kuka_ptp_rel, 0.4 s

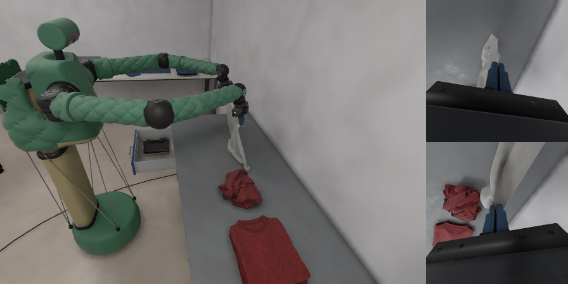R joints 101 35 -104 74 91 -74 88, 1012 -245 1166, 24 0 -97, 73 66 18, 2. L joints 92 25 -88 71 80 -84 -42, 1012 94 1167, 24 0 -97, 97 0 24, 2. Torso joints 783. Base. Camera 569 -1282 1814, 21 79 -58, 98 -21 5

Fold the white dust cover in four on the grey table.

R: PTP_REL {A1 0.03, A2 3.38, A3 -1.00, A4 7.51, A5 1.72, A6 -2.26, A7 3.49}
R: GRIP(3.4)
L: PTP_REL {A1 -0.83, A2 3.10, A3 -0.84, A4 7.48, A5 3.14, A6 -2.51, A7 4.30}
L: GRIP(0.0)
